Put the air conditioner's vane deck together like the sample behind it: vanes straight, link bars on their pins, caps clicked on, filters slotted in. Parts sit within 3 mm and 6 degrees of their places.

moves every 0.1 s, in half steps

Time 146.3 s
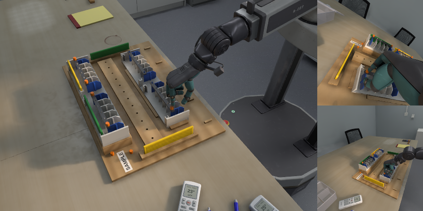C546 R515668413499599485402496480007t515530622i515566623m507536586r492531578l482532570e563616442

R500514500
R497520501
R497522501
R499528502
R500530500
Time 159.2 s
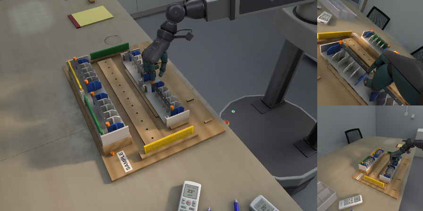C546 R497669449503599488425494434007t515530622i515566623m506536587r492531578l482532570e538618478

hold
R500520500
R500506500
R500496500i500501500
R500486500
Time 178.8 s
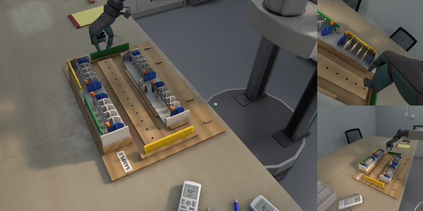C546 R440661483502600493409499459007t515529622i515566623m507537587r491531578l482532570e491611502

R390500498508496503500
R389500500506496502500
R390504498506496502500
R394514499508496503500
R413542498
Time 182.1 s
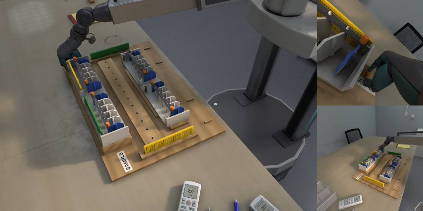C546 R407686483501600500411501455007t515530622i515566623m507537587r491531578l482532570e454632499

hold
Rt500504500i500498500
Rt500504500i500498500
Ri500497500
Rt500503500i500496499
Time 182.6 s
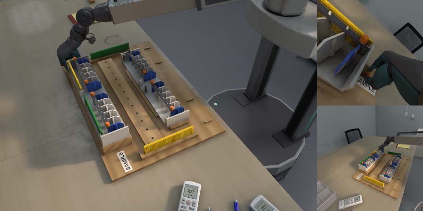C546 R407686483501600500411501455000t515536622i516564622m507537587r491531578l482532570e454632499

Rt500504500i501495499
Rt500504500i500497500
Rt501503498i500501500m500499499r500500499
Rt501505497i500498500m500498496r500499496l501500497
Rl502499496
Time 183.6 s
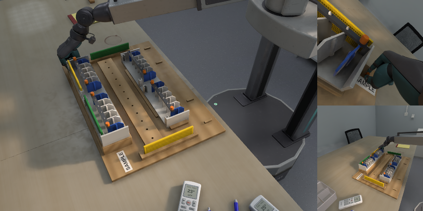C546 R407686483501600500411501455000t515538622i516561622m507533580r492529572l483531563e454632499

R501488498
R501468498m500500497r500500497l500500499
R500442500
R502418501
R524414505
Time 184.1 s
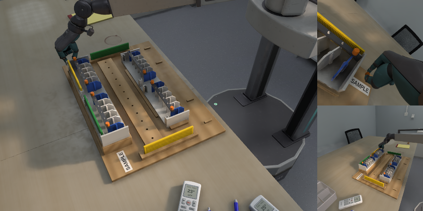C546 R407675483501600500411501455000t515538622i516561622m507533576r492529569l483531561e454622499

R556430510
R582456515
R596482518
R601494520
R601500520
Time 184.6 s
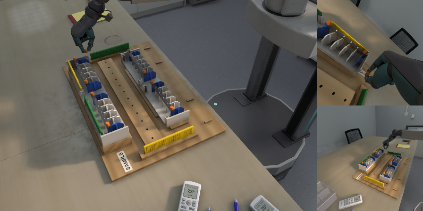C546 R428664487500600500411500455000t515538622i516561622m507533576r492529569l483531561e476613503

R604502519
R602502518
R600500518
R599500519
R589502518
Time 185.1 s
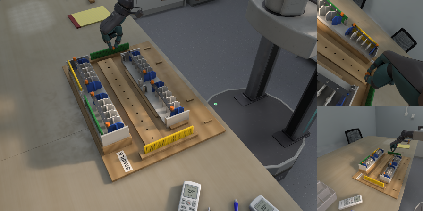C546 R455664491500600500411500455000t515538622i516561622m507533576r492529569l483531561e503612507

R576506513
R554510509
R534516506
R516516504
R504510501
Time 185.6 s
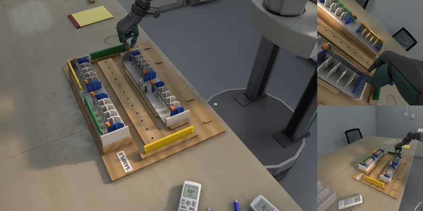C546 R469667494500600500411500455000t515538622i516561622m507533576r492529569l483531561e516614509

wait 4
R498502499
hold
hold
hold
R498502499
R496506499
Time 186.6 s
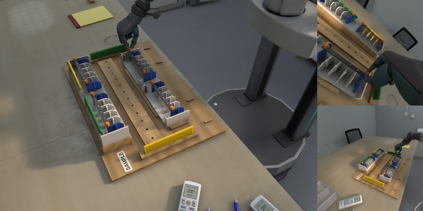C546 R469668494501600500411501455000t515538622i516561622m507533576r492529569l483531561e516615509

R497510497
R499512497
R500510500
R498510499
R498508499
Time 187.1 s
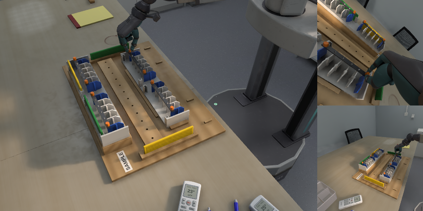C546 R468670494501600500411501455000t515538622i516561622m507533576r492529569l483531561e515617509

hold
hold
Rt502506498i500496499r500500498
hold
Rt500503499i500498500r500500499
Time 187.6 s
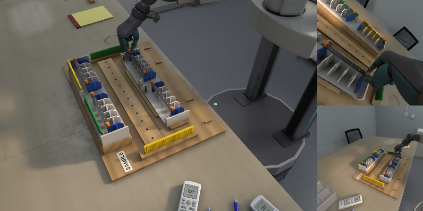C546 R468671494501600500411501455000t516538622i516561622m507533576r492529568l483531561e515617509

Rt499500500i501500500r500500501
Ri500501500
Rt500499500
Rt500499500i500501500
Rt500498500i500501500
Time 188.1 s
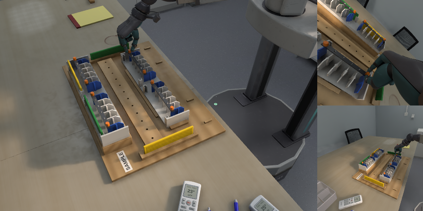C546 R468671494501600500411501455000t515537622i516563622m507533576r492529569l483531561e515617509

Rt500495500i500505501m500500501
Rt500493500i499505501m500501505r500501503l500500502
Ri499502500m500502508r499502505
Rm500502507r499502505l500500505
Rr499501505l500502507
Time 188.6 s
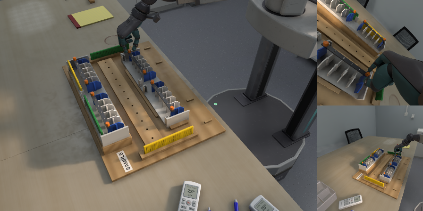C546 R468671494501600500411501455006t515530622i515566623m507535584r491531575l483530565e515617509

Rm500501503l500502507
Rr500500502l500502504
hold
hold
R499492502496500500500l500500501
R501482503492500499500
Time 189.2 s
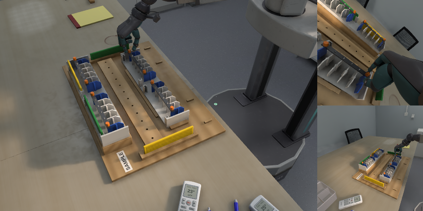C546 R468670494501600499411500455007t515530622i515566623m507536586r491531578l482532570e516617509

R509482505489500500500
R514486507489500500500l500500501
R521494508490500498500
R521500508492500499500
R512504507494502500500
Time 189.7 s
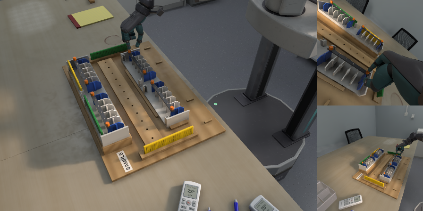C546 R473667495501599490411496455007t515530622i515566623m507536586r491531578l482532570e520616514

R501508503
R498516499
R498522499
R500524500
R500530500i500499500
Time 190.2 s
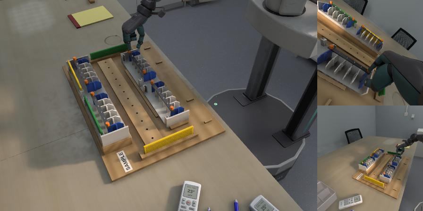C546 R473669496499599488411494456007t515530622i515567623m507536586r491531578l482532570e520618515

Rm500500501
hold
R498514499i500499500
R500502500
R498492499
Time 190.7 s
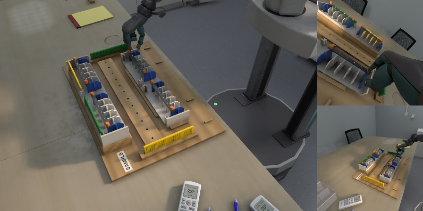C546 R473669496499599488411494456006t515530622i515566623m507536587r491531578l482532570e521618515

R500484500
hold
hold
hold
R498496499
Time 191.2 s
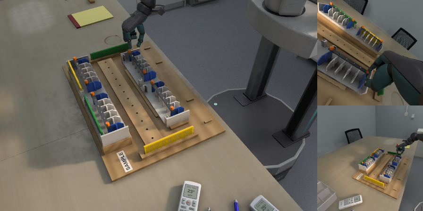C546 R473667496501599489411496456006t515530622i515566623m507536587r491531578l482532570e520616515

R498492499
R498494499
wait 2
Ri500501500
Rt500495501i500506501m499502504
Rt500484502i502519500m498514519
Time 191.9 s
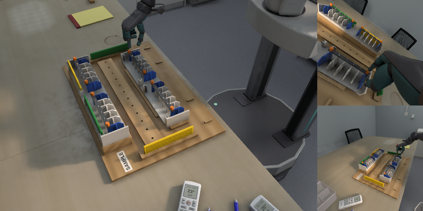C546 R473666496501599489411496456012t515527623i515570623m506537590r491531578l482532570e520615515

Rt500471501i503529498m498533532
Rt500468499i506529496m500552529
Rt500476498i506519496m501549516
Ri505509498m502534504
Rm501518499
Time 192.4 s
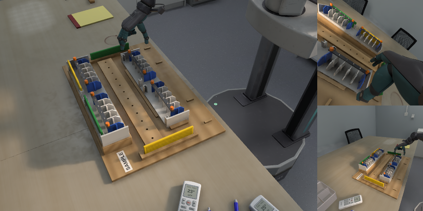C546 R473666496501599489411496456093t515491622i523603619m506600624r491531578l482532570e520615515

hold
R496500500500504500500t500501500i501498501m500499500
R481500506503524499500t500505500i500495502m500493500
R465500513503546497500t500509500i500492502m500490500
R456500516505560498500t500510500i500491503m500489500
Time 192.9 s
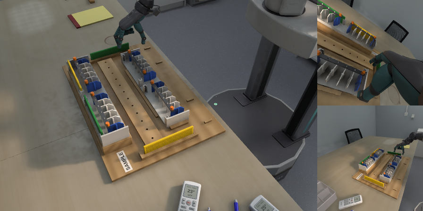C546 R469666498500599490403498476084t515497622i524596621m506595623r491531578l482532570e519614512

R453500517505566498500t500510500i500491502m500489500
R454500515505566498500t500510499i500492501m500489500
R453502517505568498500t500510500i500492501m500489500
R451500518507568498500t500509500i500491500m500489500
R451500516507568498500t500508500i500490500m500489500
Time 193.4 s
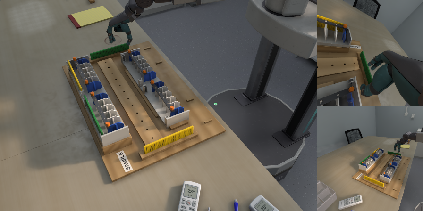C546 R457666502498600494407501536053t515512622i524582623m506578623r491531578l482532570e511614501

R451500516505568498500t500506500i500489500m500490500
R451502518505568498500t500506500i500489500m500490500
R453510517506568496500t500507500i500489500m500495500
R460520515506564496500t500508500i500489500m500495500
R473534509505552498500t500508500i500494500m500495500
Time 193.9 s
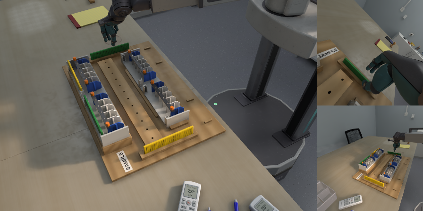C546 R446669507499600499443501582028t515523622i524565623m506566623r491531578l482532570e491615490

R486546503505540498500t500508500i500496500
R496546500503522499500
R498538499t500505500
R500520500t500503499i500498500m500499500
R500508500t500506498i500497499m500497499r500499496l501500498
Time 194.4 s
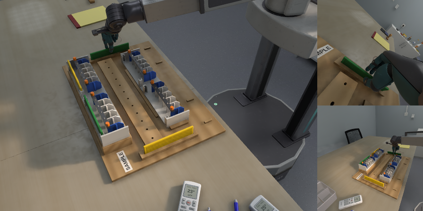C546 R445678507500600500455500589016t515531622i524562623m506562623r491531578l482532570e485624487

Rt500502500i500501500m501500500r500500499l500500501
Ri500502500r500500501
Rm500499501
Rt500503500i500497500m500495500
Rt500505500i500497500m500494500
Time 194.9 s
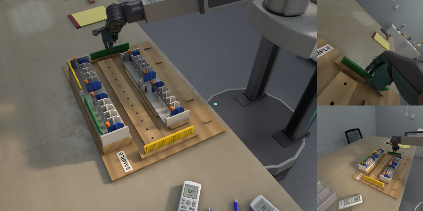C546 R445678507500600500455500589011t515534622i524561623m506558623r491531579l481532571e485624487

Rt500505500m500494500r500500499
Rt500505500i500497500m500494500
Rt499500500i500496499m500499500
Ri500495499
Rt500500499i500496499
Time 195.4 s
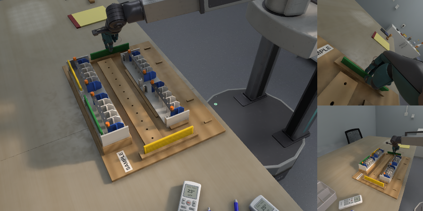C546 R445678507500600500454500589005t515536622i524556621m507556624r491531578l481532571e485624487

Ri500497499
Rt500505499i499500500m500497499
Rt501510497i499498500m499494498r500499497l501500498
Rt501515495i499495499m499492497r500499496l502499496
Ri499494498m499492496r500499496
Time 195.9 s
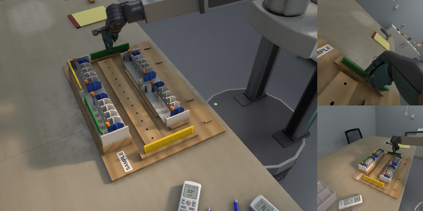C546 R445678507500600500454500589002t515538622i524555621m506554624r491530576l482531568e485624487

Rt502514495i499494498m499491496r500499496l502500496
Rr500499496l502500496
Rr500499496l501500496
Rr500499496l501499496
Rr500498498
Rm500492496r500498499
Rr500498499
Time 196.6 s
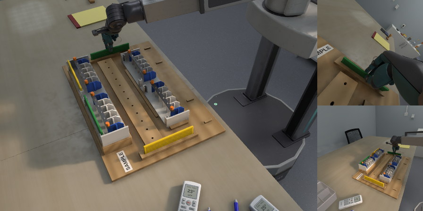C546 R445678507500600500454500589002t515538622i524554621m506554624r492527570l484530560e485624487

Rr500498498
hold
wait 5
R498476499
R498450499
R501420496
